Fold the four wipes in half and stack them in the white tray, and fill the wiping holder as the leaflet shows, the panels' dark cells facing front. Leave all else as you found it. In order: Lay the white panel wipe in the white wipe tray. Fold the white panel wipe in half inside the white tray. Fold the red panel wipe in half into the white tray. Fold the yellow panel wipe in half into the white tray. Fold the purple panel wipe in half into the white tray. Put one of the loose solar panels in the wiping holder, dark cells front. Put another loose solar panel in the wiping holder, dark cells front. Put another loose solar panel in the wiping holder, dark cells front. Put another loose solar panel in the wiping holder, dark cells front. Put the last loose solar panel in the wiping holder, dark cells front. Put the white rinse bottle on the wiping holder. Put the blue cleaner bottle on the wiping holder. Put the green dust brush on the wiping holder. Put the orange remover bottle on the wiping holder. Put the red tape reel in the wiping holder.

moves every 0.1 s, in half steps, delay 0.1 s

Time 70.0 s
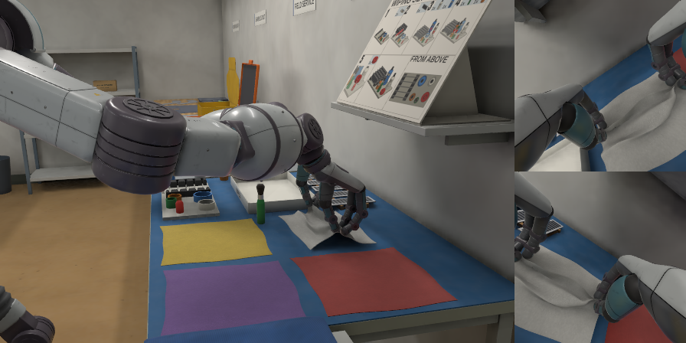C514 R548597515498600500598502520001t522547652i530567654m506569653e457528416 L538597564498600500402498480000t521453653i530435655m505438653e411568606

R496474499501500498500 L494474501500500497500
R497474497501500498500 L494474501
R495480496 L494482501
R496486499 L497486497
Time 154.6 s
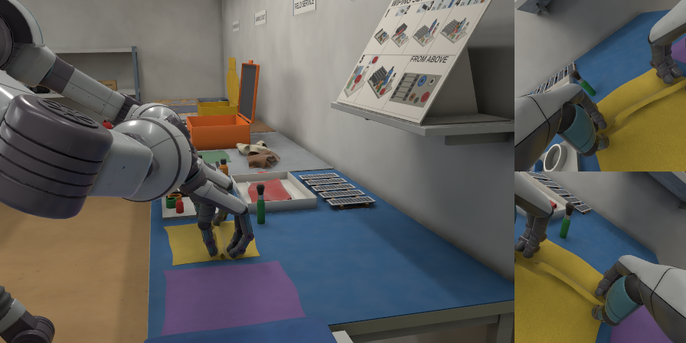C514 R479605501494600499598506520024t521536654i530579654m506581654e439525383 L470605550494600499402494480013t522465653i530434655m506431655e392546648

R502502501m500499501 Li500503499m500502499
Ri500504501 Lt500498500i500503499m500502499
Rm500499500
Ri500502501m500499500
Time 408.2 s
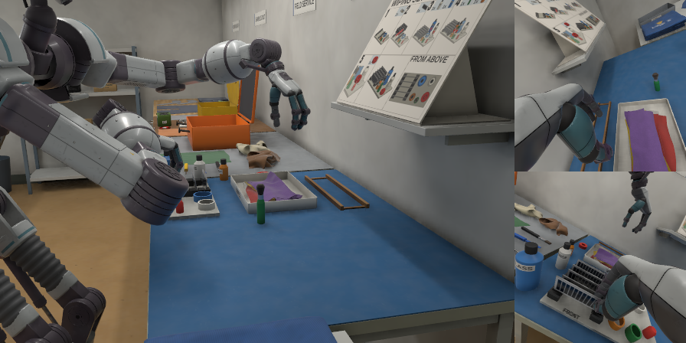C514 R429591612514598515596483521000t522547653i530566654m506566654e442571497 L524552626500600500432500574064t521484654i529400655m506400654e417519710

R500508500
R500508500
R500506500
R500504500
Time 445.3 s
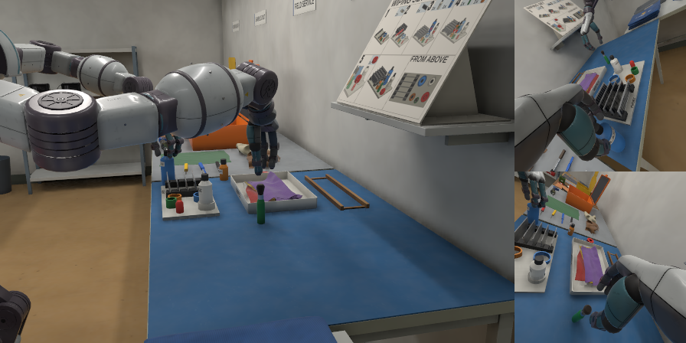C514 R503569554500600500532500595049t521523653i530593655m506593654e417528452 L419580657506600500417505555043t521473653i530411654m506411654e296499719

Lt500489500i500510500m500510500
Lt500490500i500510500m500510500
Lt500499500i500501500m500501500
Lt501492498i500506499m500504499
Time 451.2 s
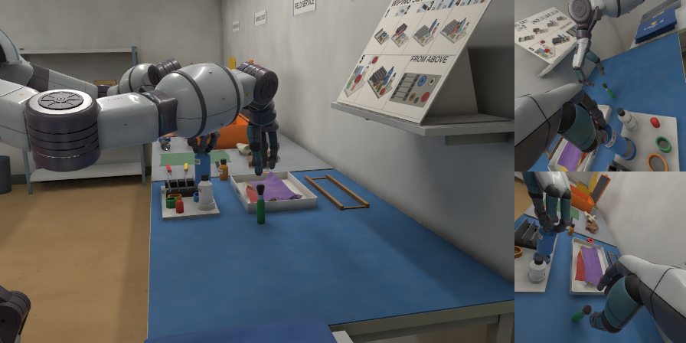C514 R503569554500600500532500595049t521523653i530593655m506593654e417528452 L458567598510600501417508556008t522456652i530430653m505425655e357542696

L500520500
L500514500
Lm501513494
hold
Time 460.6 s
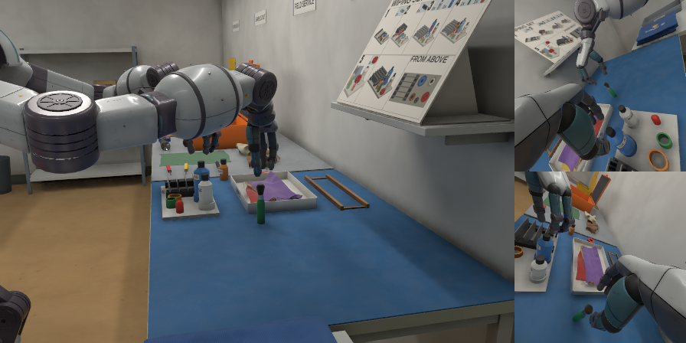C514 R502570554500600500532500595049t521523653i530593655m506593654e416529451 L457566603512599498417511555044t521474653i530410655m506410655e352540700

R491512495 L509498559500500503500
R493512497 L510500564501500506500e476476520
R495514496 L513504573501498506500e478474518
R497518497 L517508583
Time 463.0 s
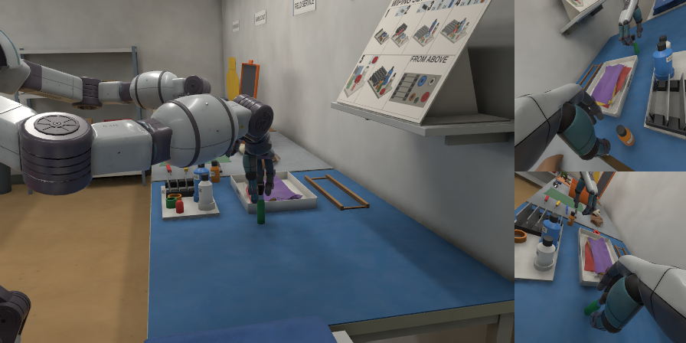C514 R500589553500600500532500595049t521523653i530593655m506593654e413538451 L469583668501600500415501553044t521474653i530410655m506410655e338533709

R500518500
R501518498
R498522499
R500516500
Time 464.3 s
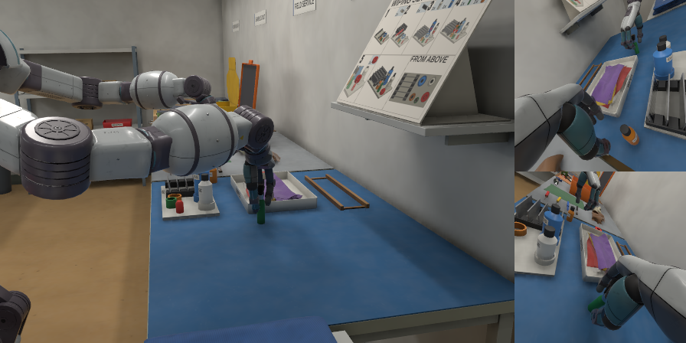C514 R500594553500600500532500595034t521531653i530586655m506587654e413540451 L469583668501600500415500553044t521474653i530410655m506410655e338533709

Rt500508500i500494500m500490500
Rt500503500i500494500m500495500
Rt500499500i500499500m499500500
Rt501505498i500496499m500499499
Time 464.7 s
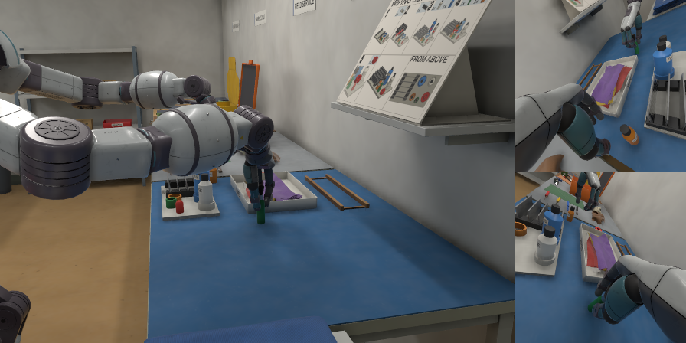C514 R500594553500600500532500595015t521540654i530575655m506576655e413540451 L469583668501600500415500553044t521474653i530410655m506410655e338533709

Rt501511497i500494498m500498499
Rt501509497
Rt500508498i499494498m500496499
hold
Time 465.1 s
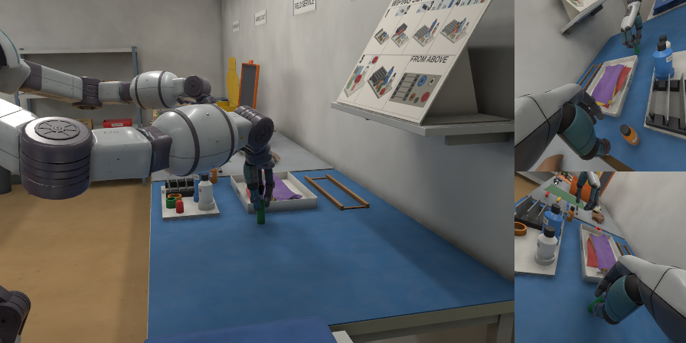C514 R500594552500600500532500595013t522542653i530574655m506576655e413540451 L469583668501600500415500553044t521474653i530410655m506410655e338533709

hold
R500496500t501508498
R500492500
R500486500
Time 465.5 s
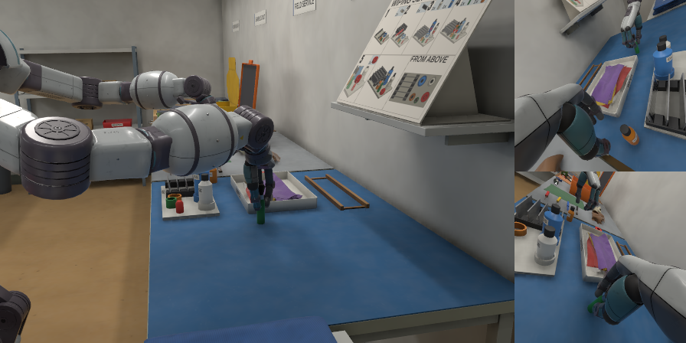C514 R500594553500600500532500595012t521542653i530574654m505575655e413540451 L469583668501600500415500553044t521474653i530410655m506410655e338533709

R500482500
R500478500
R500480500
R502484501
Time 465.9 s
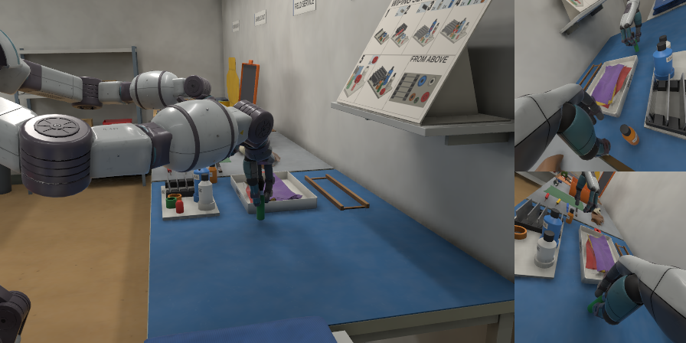C514 R500590553500600500532500595012t521542653i530574654m505575655e413538450 L469583668501600500415501553044t521474653i530410655m506410655e338533709

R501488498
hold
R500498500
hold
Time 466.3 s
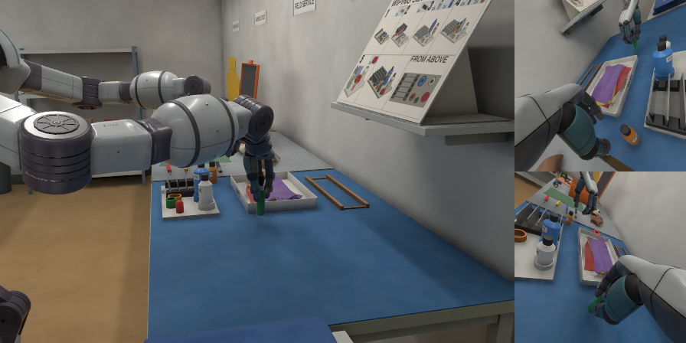C514 R500588552500600500532500595012t521542653i530574654m505575655e413537450 L469583668501600500415500553044t521474653i530410655m506410655e338533709

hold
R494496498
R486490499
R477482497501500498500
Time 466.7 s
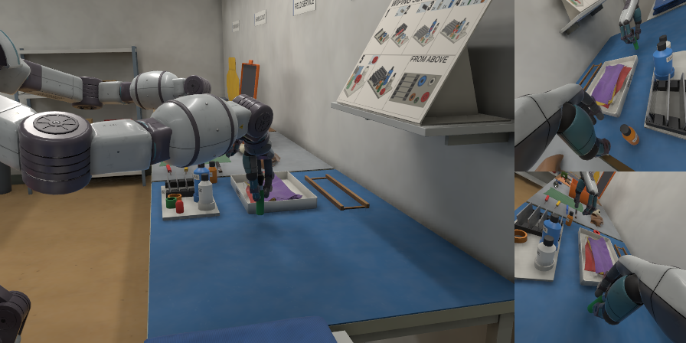C514 R500588552500600500532500595012t521542653i530574654m505575655e413537450 L469583668501600500415500553044t521474653i530410655m506410655e338533709

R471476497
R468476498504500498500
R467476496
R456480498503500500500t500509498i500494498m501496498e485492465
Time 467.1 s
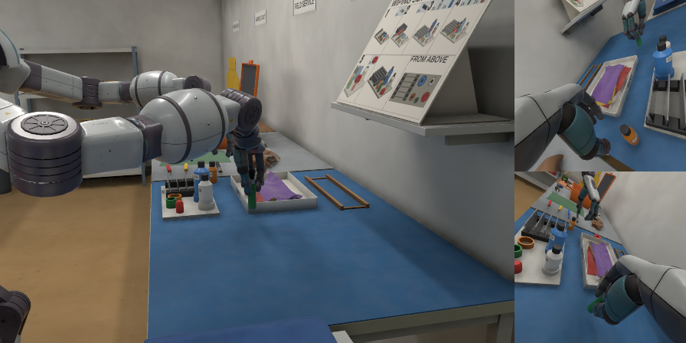C514 R493582552502600502532497595012t521542653i530574654m505575655e410537443 L469583668501600500415501553044t521474653i530410655m506410655e338533709

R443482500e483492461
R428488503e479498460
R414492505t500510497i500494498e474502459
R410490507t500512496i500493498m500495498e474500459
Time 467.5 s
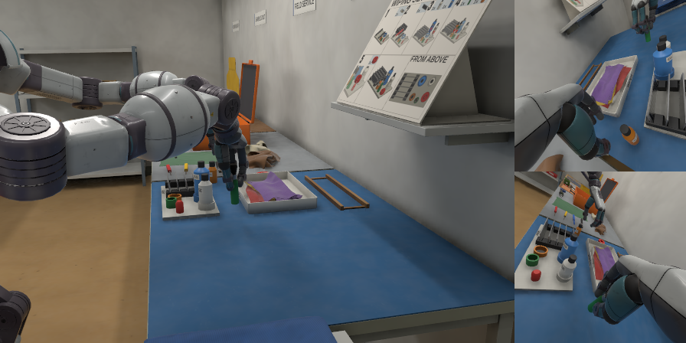C514 R478579552503600503532497595012t521542653i530574654m506575654e406536434 L469583668501600500415501553044t521474653i530410655m506410655e338533709

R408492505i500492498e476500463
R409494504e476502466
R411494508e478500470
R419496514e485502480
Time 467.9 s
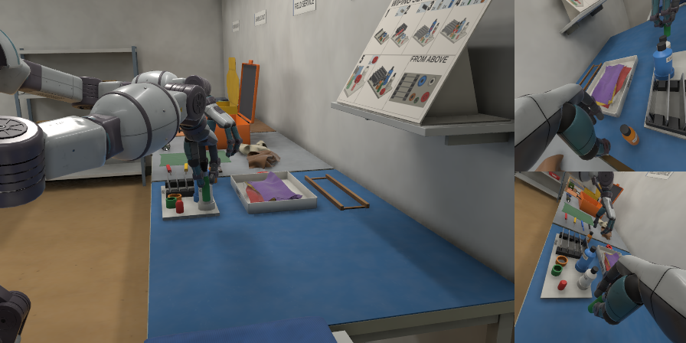C514 R461578553503600503532497595012t521542653i531573654m506575654e402536428 L469583668501600500415501553044t521474653i530410655m506410655e338533709

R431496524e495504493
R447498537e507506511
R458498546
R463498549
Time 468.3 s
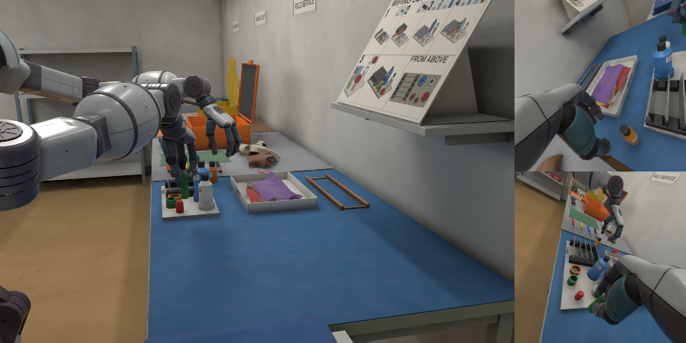C514 R447577561502600503532497595012t521542653i531573654m506575654e401537428 L469583668501600500415500553044t521474653i530410655m506410655e338533709

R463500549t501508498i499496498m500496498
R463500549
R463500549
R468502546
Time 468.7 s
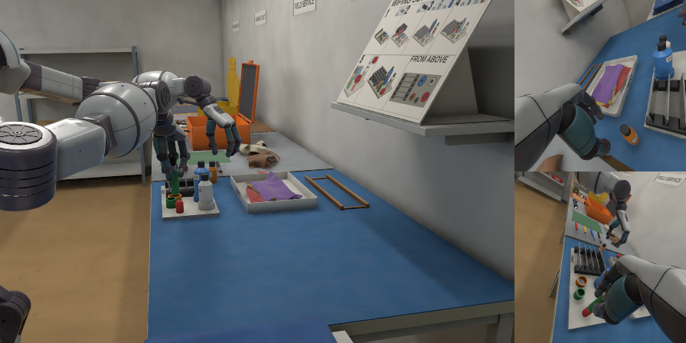C514 R439577571502600503532497595012t521542653i530573654m505575654e405540435 L469583668501600500415500553044t521474653i530410655m506410655e338533709

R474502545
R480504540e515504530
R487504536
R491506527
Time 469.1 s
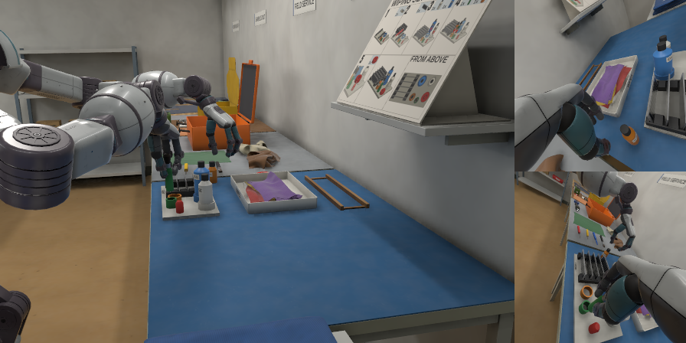C514 R434578580502600503532497595012t521542653i530573654m505575654e408541442 L469583668501600500415500553044t521474653i530410655m506410655e338533709

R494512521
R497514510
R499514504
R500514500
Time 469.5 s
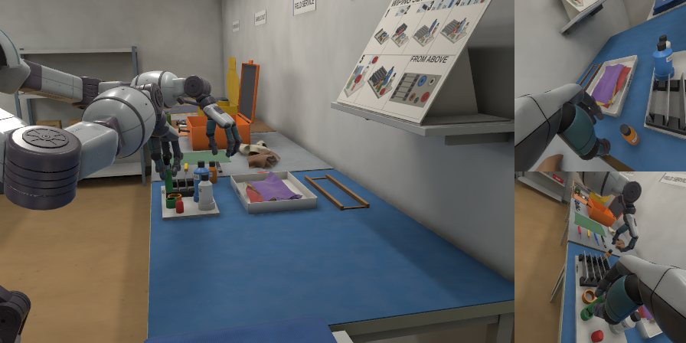C514 R434580583502600503532497595012t521542653i530573654m505575654e409543445 L469583668501600500415500553044t521474653i530410655m506410655e338533709

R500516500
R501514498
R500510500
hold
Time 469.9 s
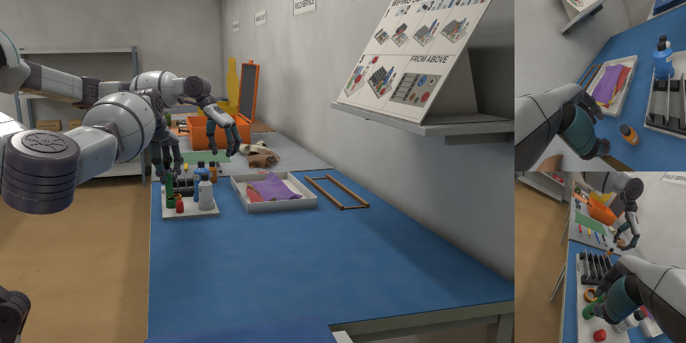C514 R434584583502600503532497595012t521542653i530573654m505575654e408545445 L469583668501600500415500553044t521474653i530410655m506410655e338533709

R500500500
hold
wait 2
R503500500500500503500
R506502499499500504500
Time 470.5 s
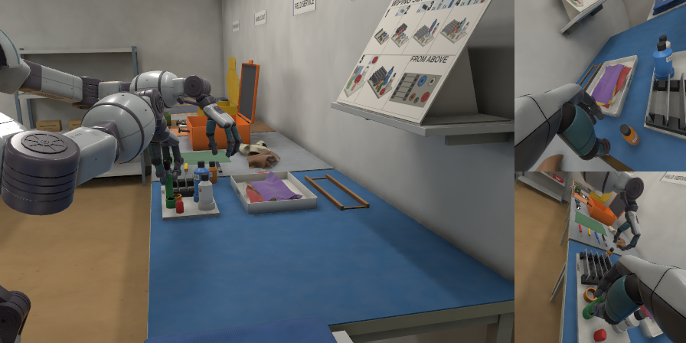C514 R434584583502600503532497595012t521542653i530573654m505575654e408545445 L469583668501600500415500553044t521474653i530410655m506410655e338533709

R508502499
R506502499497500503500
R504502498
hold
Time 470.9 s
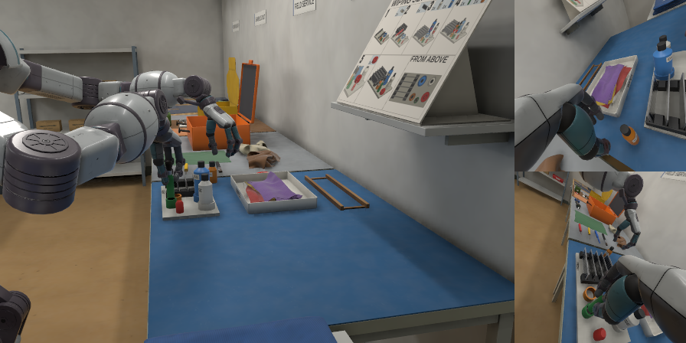C514 R435584582499600502532498595012t521542653i530573654m505575654e408544445 L469583668501600500415500553044t521474653i530410655m506410655e338533709

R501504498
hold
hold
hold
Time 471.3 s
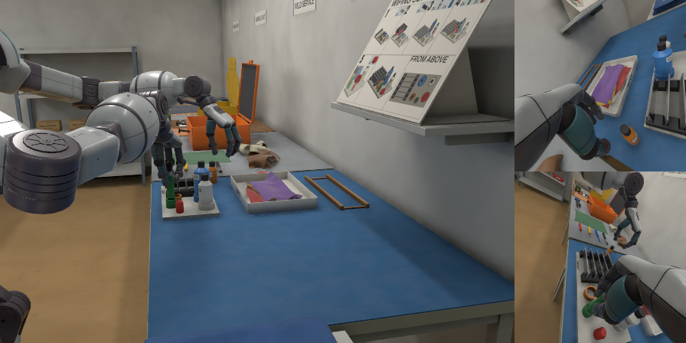C514 R435585582499600501532499595012t521542653i530573654m505575654e408544445 L469583668501600500415500553044t521474653i530410655m506410655e338533709

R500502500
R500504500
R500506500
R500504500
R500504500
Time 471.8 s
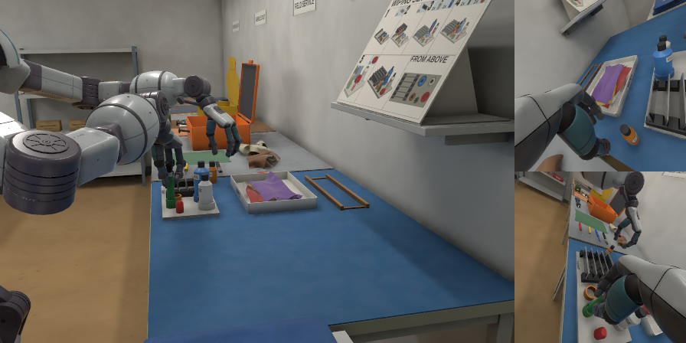C514 R435585582499600501532499595012t521542653i530573654m505575654e408545445 L469583668501600500415500553044t521474653i530410655m506410655e338533709

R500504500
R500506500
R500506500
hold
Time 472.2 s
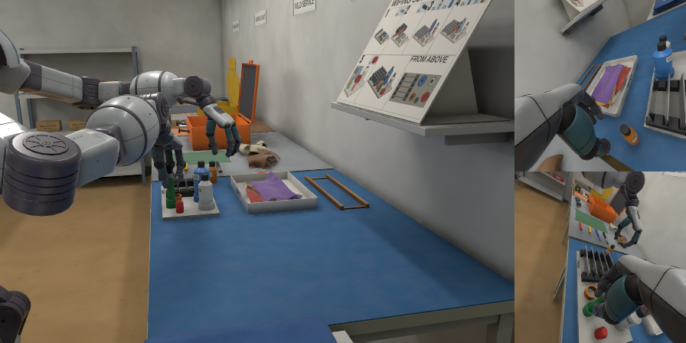C514 R435586582499600501532499595012t521542653i530573654m505575654e408545445 L469583668501600500415500553044t521474653i530410655m506410655e338533709

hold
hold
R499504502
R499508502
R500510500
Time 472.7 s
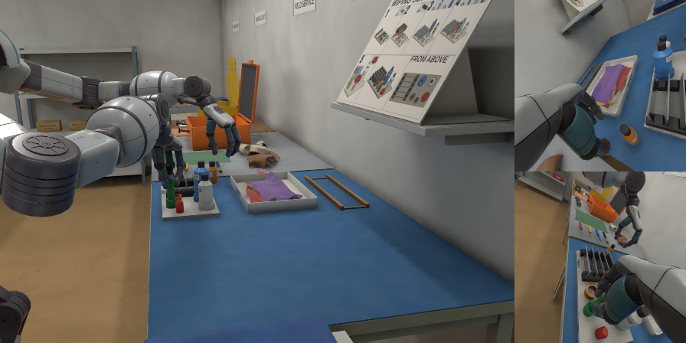C514 R435587582499600501532499595012t521542653i530573654m505575654e408546445 L469583668501600500415500553044t521474653i530410655m506410655e338533709

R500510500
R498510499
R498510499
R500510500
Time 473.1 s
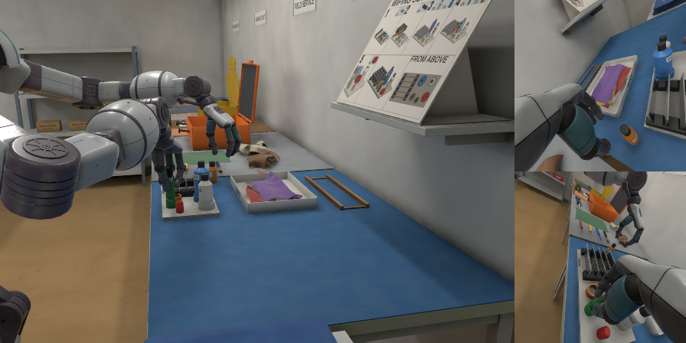C514 R435589582499600501532499595012t521542653i530573654m505575654e407547445 L469583668501600500415500553044t521474653i530410655m506410655e338533709

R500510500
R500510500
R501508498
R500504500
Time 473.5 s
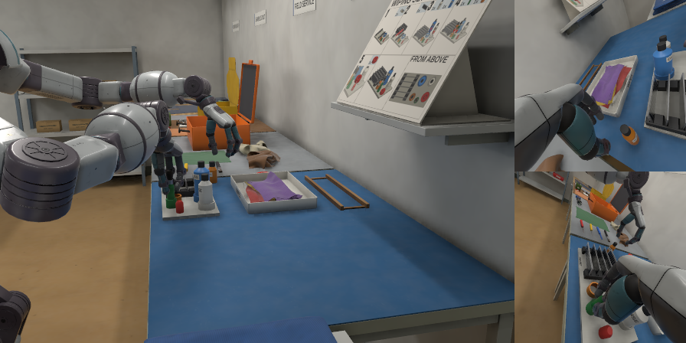C514 R435591582499600501532499595012t521542653i530573654m505575654e407548445 L469583668501600500415500553044t521474653i530410655m506410655e338533709

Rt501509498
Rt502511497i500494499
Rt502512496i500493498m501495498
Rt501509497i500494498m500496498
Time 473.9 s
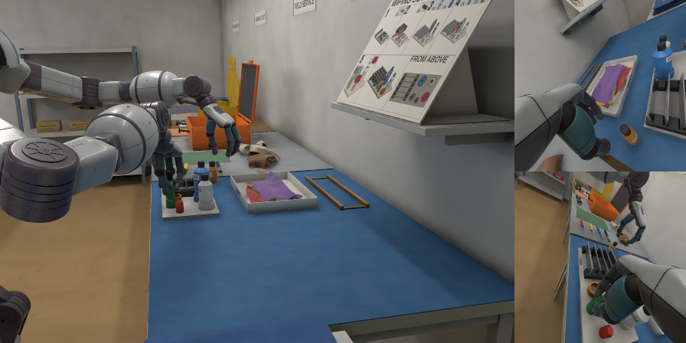C514 R435592582499600501532499595012t521542653i530573654m505575654e406548445 L469583668501600500415501553044t521474653i530410655m506410655e338533709

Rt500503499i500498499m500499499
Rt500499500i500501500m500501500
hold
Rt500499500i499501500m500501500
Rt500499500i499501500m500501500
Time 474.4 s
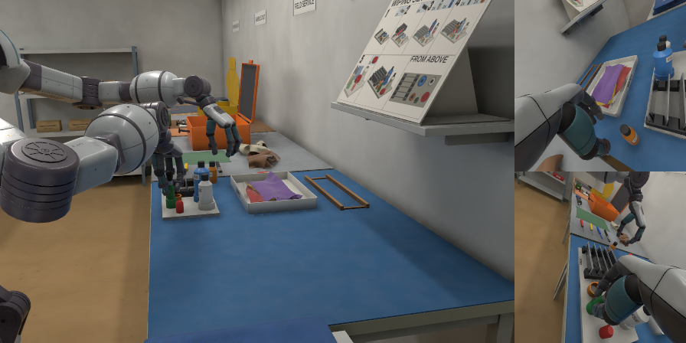C514 R435592582499600501532499595015t521540653i530575654m505577654e406548445 L469583668501600500415500553044t521474653i530410655m506410655e338533709

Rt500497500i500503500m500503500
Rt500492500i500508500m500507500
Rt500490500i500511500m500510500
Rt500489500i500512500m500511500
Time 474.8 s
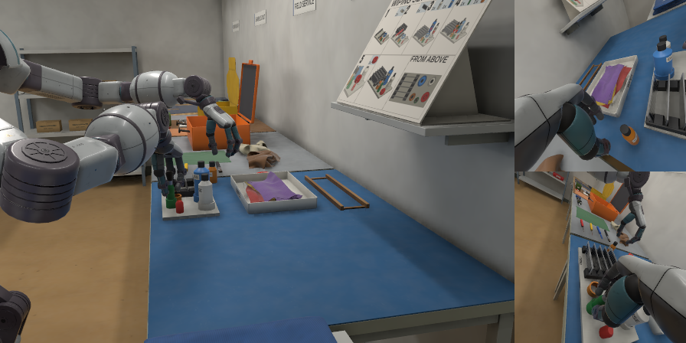C514 R435592582499600501532499595030t521533653i530583654m505584654e406548445 L469583668501600500415500553044t521474653i530410655m506410655e338533709

Rm500506500
hold
hold
hold
hold
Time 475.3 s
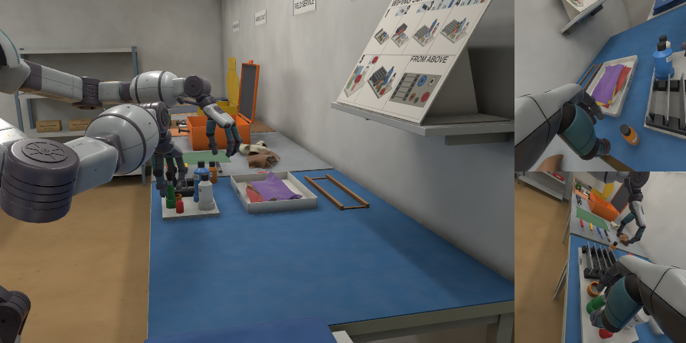C514 R435592582499600501532499595043t521526653i530590654m505590654e406548445 L469583668501600500415500553044t521474653i530410655m506410655e338533709

hold
R500490500
R500478500
R500464500e511476499
R500456500
R500452500
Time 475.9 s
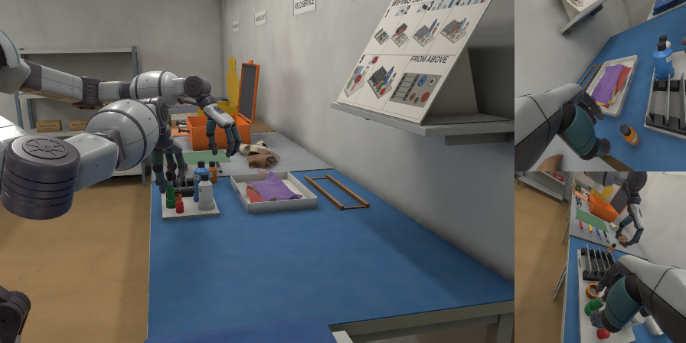C514 R435586582499600502532499595043t521526653i530590654m505590654e408544445 L469583668501600500415500553044t521474653i530410655m506410655e338533709

R502450501
R500450500
R503452497
R511458486 L498502499
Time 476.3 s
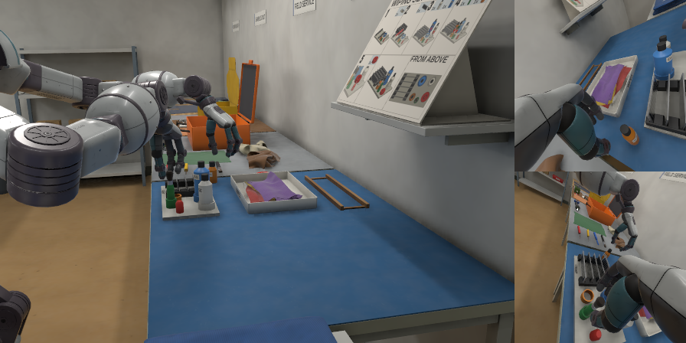C514 R435576582499600502532499595044t521526653i530590654m505590654e410540445 L469583668501600500415500553044t521474653i530410655m506410655e338533709

R523464472 L498502496
R538472456 L498504493502500501500
R548480441e487474462 L499506492
R553486435497500500500e486474457 L499506492
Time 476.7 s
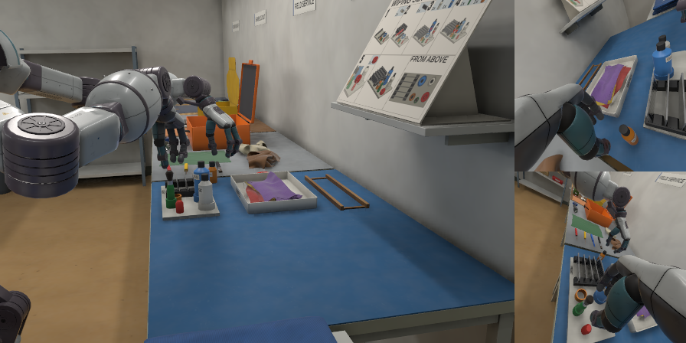C514 R441569575499600501532499595044t521526653i530590654m505590654e409535439 L469583667500600501415500553044t521474653i530410655m506410655e338533708

R554486436e486478463 L496506492499500502500
R560488445498500499500e489484473 L497508495
R571490454 L498510496
R579498466 L500512497
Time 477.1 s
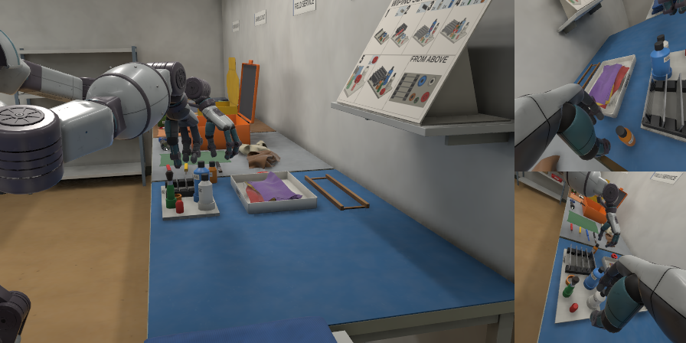C514 R453566562500600500532500595044t521526653i530590654m505590654e406531433 L468585666500600500415499553044t521474653i530410655m506410655e338534708

R586502477 L501514498
R588502481 L502514501
R588502481e515490520 L500512500
R589504479 L500512500
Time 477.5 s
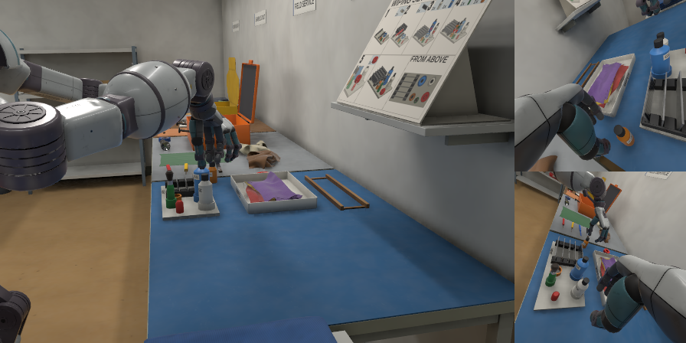C514 R469566558499600500532500595044t521526653i530590654m505590654e408531436 L468587665499600500415499553044t521474653i530410655m506410655e338535708

R589502479 L500512500
R588502481 L500514500
R586502480 L500514500
R569502484 L499510502
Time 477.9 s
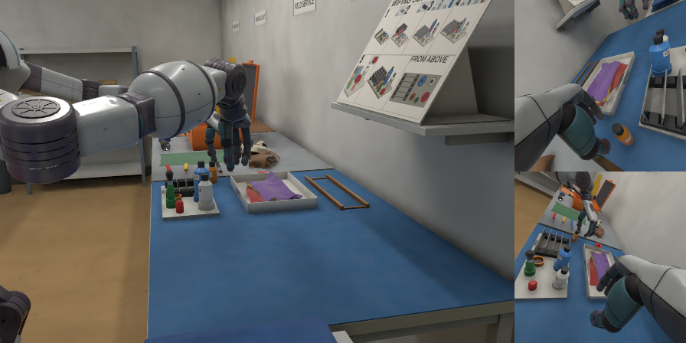C514 R490567553499600500532500595044t521526653i530590654m505590654e413530444 L468590665499600500415499553044t521474653i530410655m506410655e338536708

R550502489e512488520 L499506502
R525502495e507490511
L500502500
hold
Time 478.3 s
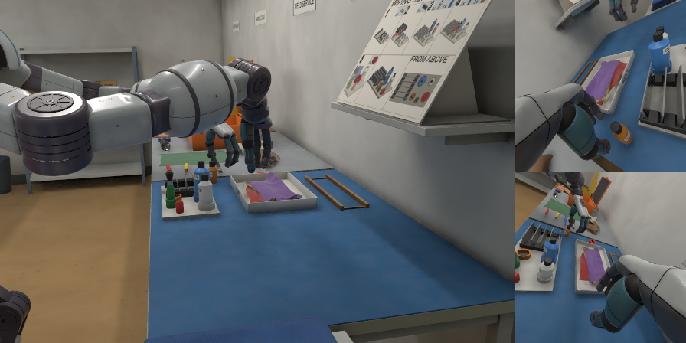C514 R499567551499600500532500595044t521526653i530590654m505590654e415528447 L468591665499600500415499553044t521474653i530410655m506410655e338536708

hold
L494498501
L489498501
R500498500 L483500502
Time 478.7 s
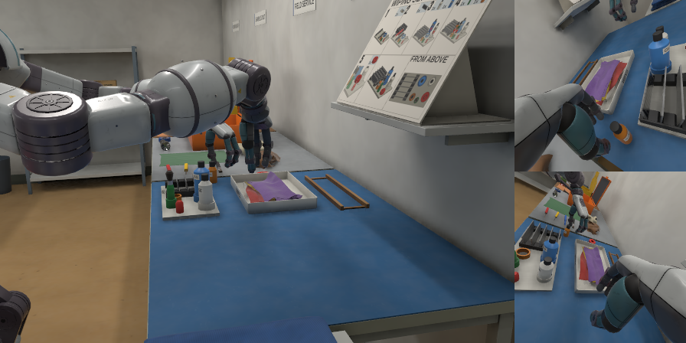C514 R499567550500600500532500595044t521526653i530590654m505590654e414528447 L468592665499600500415499553044t521474653i530410655m506410655e337536708

L479500501
L478500498
L481500492
L484500485
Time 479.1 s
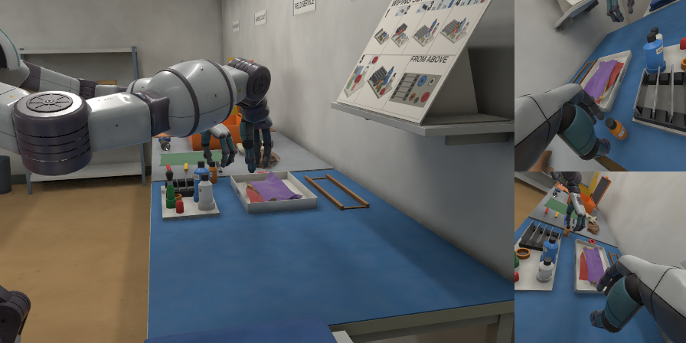C514 R499567550500600500532500595044t521526653i530590654m505590654e414528447 L463592665500600500415500553044t521474653i530410655m506410655e333534710

L487500481
L486500479
L486500479
L488500483
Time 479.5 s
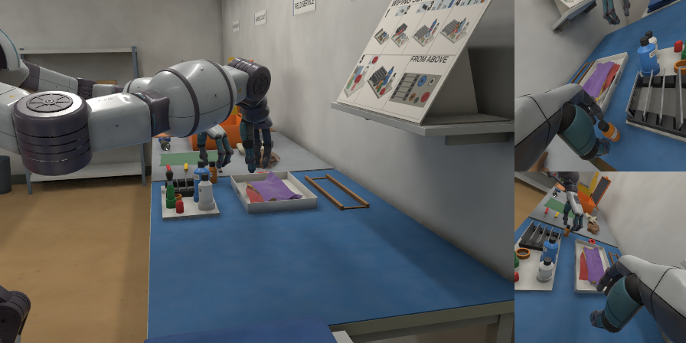C514 R499567550500600500532500595044t521526653i530590654m505590654e414528447 L460591661500600500415499553044t521474653i530410655m506410655e331534710

L492500488
hold
hold
hold
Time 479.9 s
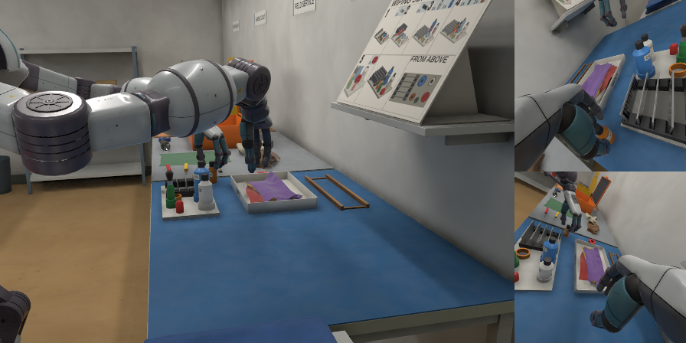C514 R499567550500600500532500595044t521526653i530590654m505590654e414528447 L459591659500600500415499553044t521474653i530410655m506410655e331534711

L500500497t500494500i500504500m500504500
L498500493t500491500i500507500m500507500
Lt500488500i500510500m500510500
Lt500488500i500510500m500510500
Lt500496500i500506500m500505500
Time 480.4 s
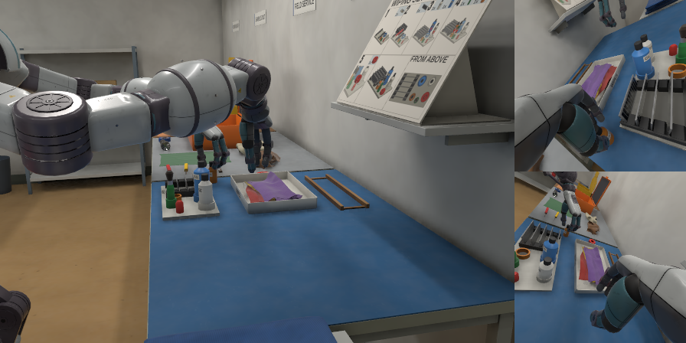C514 R499567550500600500532500595044t521526653i530590654m505590654e414528447 L458591658500600500415499553025t521463654i530419655m506419655e331534711

Lt500496500i500506500m500506500
Lt500497499i500502499m500502499
Lt501492497i500505498m500503498
Lt501487496i500507498m501504498
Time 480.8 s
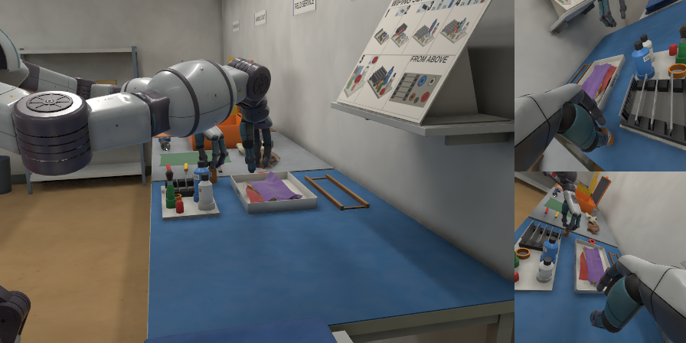C514 R499567550500600500532500595044t521526653i530590654m505590654e414528447 L458591658500600500415500553014t522459653i530425654m505423655e331534711

Li499507498m501505498
Lm501506498
Lm500508497
Lm500509497
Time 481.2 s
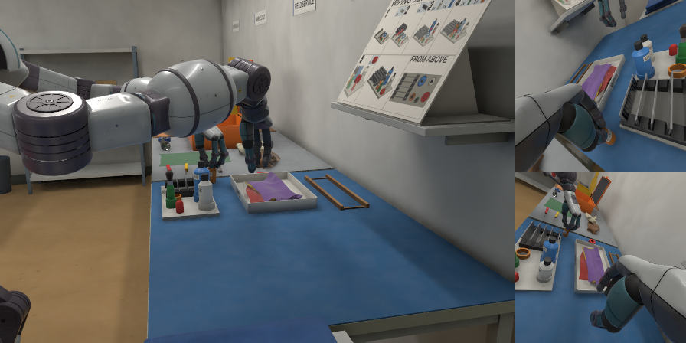C514 R499567550500600500532500595044t521526653i530590654m505590654e414528447 L458592658499600500415499553007t523454652i529431652m506422655e331534711

Lt498496499i500499501m500507498
hold
hold
Lt498494498i500501499m501507497
